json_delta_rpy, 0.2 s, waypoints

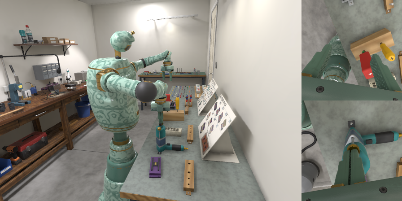R 322 -151 171, 0 -1 -100, 100 0 0, 1. L 333 405 326, 0 0 -100, 81 -59 1, 68. Base. Camera 418 -1145 613, -15 94 -29, 99 14 -4

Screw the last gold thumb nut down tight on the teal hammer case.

{"right": {"position": {"x": 0.0, "y": 0.0, "z": 10.0}, "rotation": {"roll": 0.3, "pitch": -0.5, "yaw": -0.4}, "grip": 0.26}, "left": {"position": {"x": 1.9, "y": 0.4, "z": -0.7}, "rotation": {"roll": -0.1, "pitch": 0.1, "yaw": 0.0}}, "base": {"forward": 0.2, "left": 0.2, "turn_left": 0.0}}
